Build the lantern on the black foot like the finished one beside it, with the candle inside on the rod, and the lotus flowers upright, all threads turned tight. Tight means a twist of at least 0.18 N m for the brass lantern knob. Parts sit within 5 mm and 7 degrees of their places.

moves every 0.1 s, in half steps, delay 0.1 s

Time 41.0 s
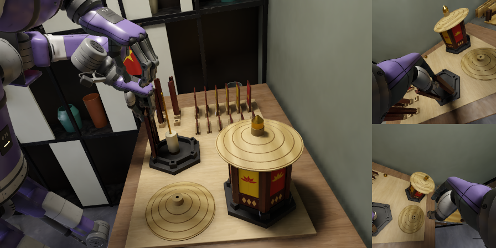C533 R466548372499600500594500466034t515522624i521572625m504571625r488572622e426505307 L455594410501600499400501496000t515463624i516442625m507455563r490457555e425558485

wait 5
Lt501492498i501509497
Lt500499500i500501500
Lt500501500i500499500
Lt500501500i500498500
Lt500502500i500498500
Lt500502500i499497500
Lt500509500i499492500m500501504r500501504
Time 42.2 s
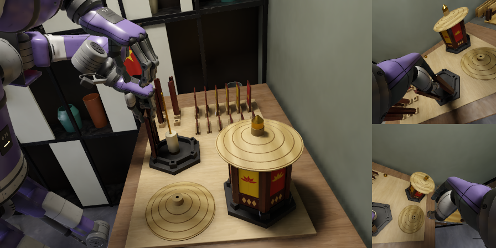C533 R466548372499600500594500466034t515522624i521572625m504571625r488572622e426505307 L455595410501600499400501496003t514466624i516440626m507455563r490457555e425558485

Lt500510500i499491500r500503506
Lm500501508r500502508
hold
Lr500500504
Lt501501500m500500502r500500503
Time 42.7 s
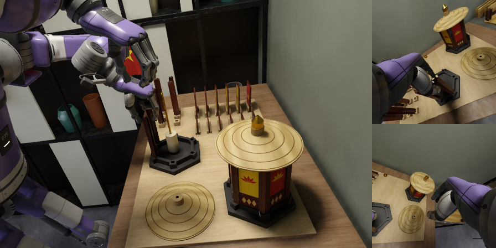C533 R466548372499600500594500466034t515522624i521572625m504571625r488572622e426505307 L455595410501600499400501496017t514476624i515430626m507457571r490460563e425558485

Lm500500502
hold
Lm499500502
hold
L501494502
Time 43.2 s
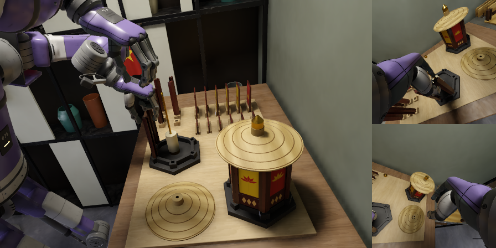C533 R466548372499600500594500466034t515522624i521572625m504571625r488572622e426505307 L455595410501600499400501496018t515476624i515430626m506457573r490460566e425558485

L499486503
L495474512500506500500
L493462530500512500500
L488460552500520500500
L480466576500530500500
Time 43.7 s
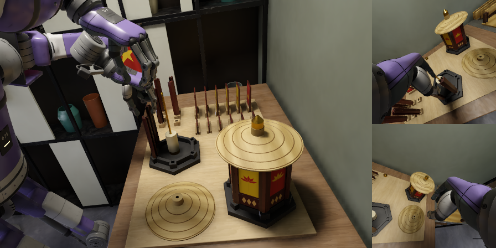C533 R466548372499600500594500466034t515522624i521572625m504571625r488572622e426505307 L454589415501600499400501502018t515476624i515430626m506457574r490460566e423555489

L479472591501536502500
L476476596501538502500
L475478597500538500500
L475482598500538500500
L483486598500538500500
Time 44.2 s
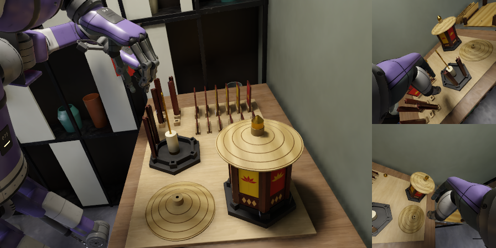C533 R466548372499600500594500466034t515522624i521572625m504571625r488572622e426505307 L447581441500600499407501537018t515476624i515430626m506457574r490460566e384543514

L494496599500540500500
L506508597500540500500
L516518596503538501500
L523526598503540501500
L524528595500540500500
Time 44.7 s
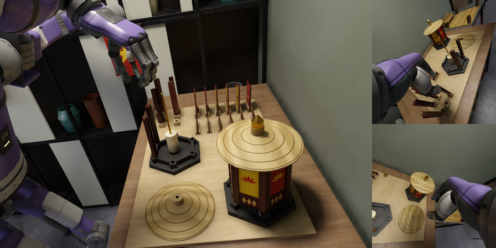C533 R466548372499600500594500466034t515522624i521572625m504571625r488572622e426505307 L449583464500600499423500564018t515476624i515430626m506457574r490460566e367538516

L524528593500538500500
L521528590502538499500
L517530572502532499500
L513528553502522499500
L507522529502514499500
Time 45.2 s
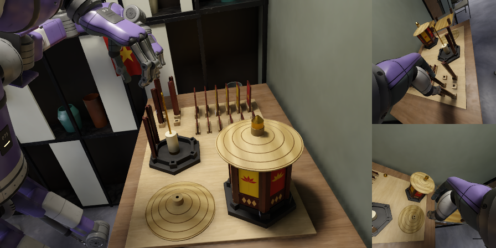C533 R466548372500600500594500466034t515522624i521572625m504571625r488572622e426505307 L454590486500600499446501584018t515476624i515430626m506457574r490460566e371540516

L504514513
L501508504
hold
L500500500
hold
hold
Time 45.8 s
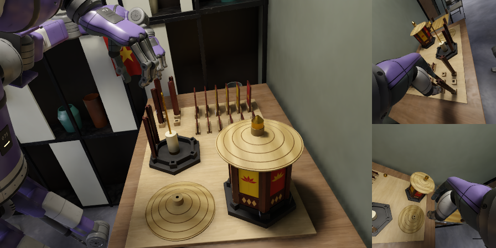C533 R466548372499600500594500466034t515522624i521572625m504571625r488572622e426505307 L455593489500600500450500587018t515476624i515430626m506457574r490460566e373541516

hold
L501522497t500495500i500507500
L503540497502498499500
L501534497i501507500
Lt500496500i501507499
Lt500496500i501507500
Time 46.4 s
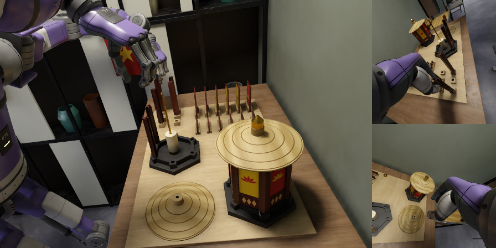C533 R466548372499600500594500466034t515522624i521572625m504571625r488572622e426505307 L455599488500600500449500586010t515472624i515436626m506457574r490460566e373542516

Li500506500
Lt499496500i500505500
Lt500496500i501506500
Lt500498500
Lt501495498i501508497r500500499
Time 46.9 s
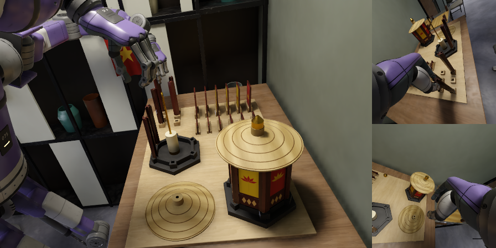C533 R466548372499600500594500466034t515522624i521572625m504571625r488572622e426505307 L455599488500600500449500586002t515468625i516443626m506457574r490460566e373542516

Lt501488496i502513494m501500497r500500497
L500500500t502482494i503517492
L500494500t502482494i503515493m500500497r500500497
L500486500t502482494i502516493m500500497r500500497
L501470497500496500500i502516493m500500497
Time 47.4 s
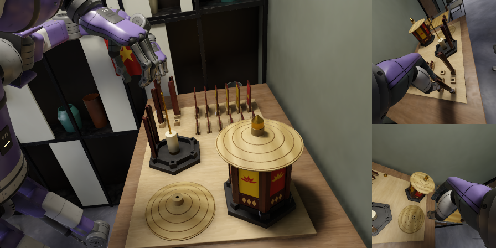C533 R466548372499600500594500466034t515522624i521572625m504571625r488572622e426505307 L455598488500600500449500586000t515467624i518446625m507457571r490460563e373542516

L504456492500492500500t503483494m500500497r500500497
L509452476498484501500
L517458457498476501500m500500497r500499497
L526468431500470500500
L532482412500466500500
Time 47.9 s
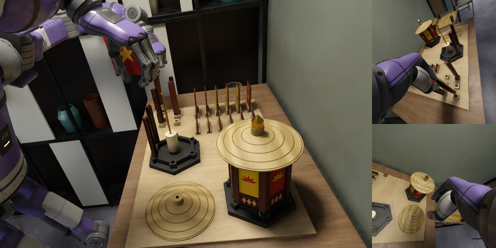C533 R466548372499600500594500466034t515522624i521572625m504571625r488572622e426505307 L457588483500600500440500580000t515466624i519446626m506457567r490459559e373541516

L537488400498464501500t504484495m500499498r500499498e545508496
L539490399497464499500e554508491
L539490399497464499500e567512485
L536494398497462499500m500499498r500499499
L538492395497462499500
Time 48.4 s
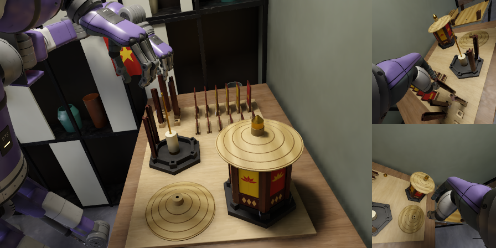C533 R466548372499600500594500466034t515522624i521572625m504571625r488572622e426505307 L467584456500600499416500555000t515466624i519446626m506456564r490458556e389544512

L539490395497462499500
L540490397497462499500t504483494
L538492397499462498500
L536492398499462498500
L536494402499464498500
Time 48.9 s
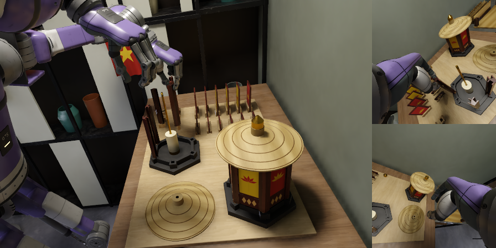C533 R466548372499600500594500466034t515522624i521572625m504571625r488572622e426506307 L476582431501600498404502527001t516466624i519446626m506455562r490457555e411548501

L532506412497464499500t505483495e582502415
L525520433497468499500
L516530457499476498500
L508534479500486500500
L502526493500494500500
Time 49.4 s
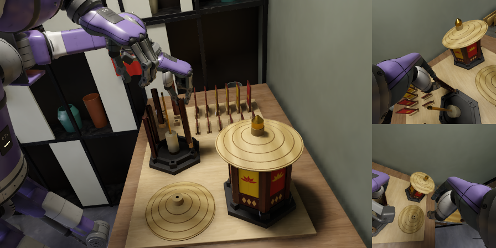C533 R466548372499600500594500466034t515522624i521572625m504571625r488572622e426505307 L484585411503600498400503498001t517466624i519446626m506455562r490457555e429550482

L499514498
hold
hold
hold
hold
hold
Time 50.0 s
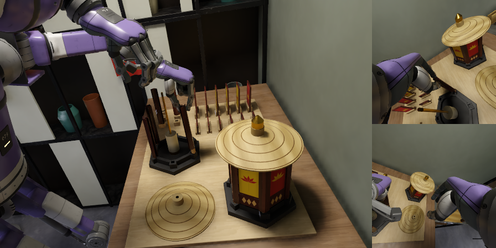C533 R466548372499600500594500466034t515522624i521572625m504571625r488572622e426505307 L484589410503600498400503496001t518466624i519446626m506455562r490457555e430552480

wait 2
L501500502503500501500
L501502502503500503500
L503502501506500504500
L503500501506500504500
L503500501506500504500t504483494
hold
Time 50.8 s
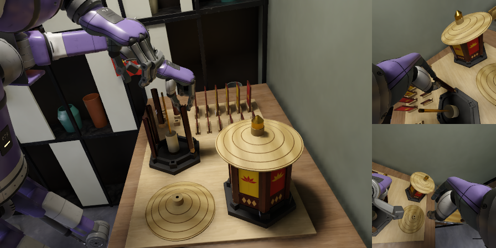C533 R466548372499600500594500466034t515522624i521572625m504571625r488572622e426505307 L484589411500600501400500496001t518466624i519446626m506455562r490457555e431551479

L500502500503500501500
hold
hold
hold
hold
